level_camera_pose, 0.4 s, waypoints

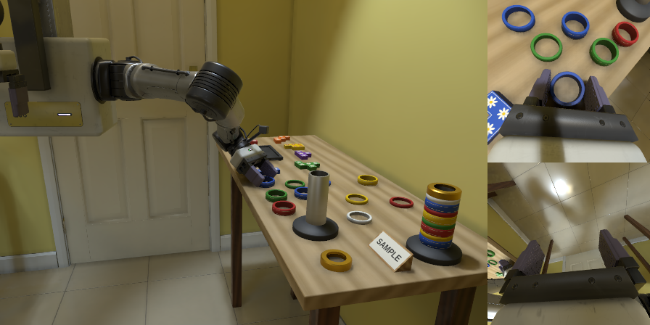R -468 120 690, 0 100 0, -100 0 -3, 94. L 65 371 1018, 64 57 -51, -62 0 -78, 57. Base. Camera 394, 0 31 95, 100 -1 0
R383530423500600500400500497094 L516593504564557449438500422057 B500500500

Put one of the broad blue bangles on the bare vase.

L526570475553557438424500435050
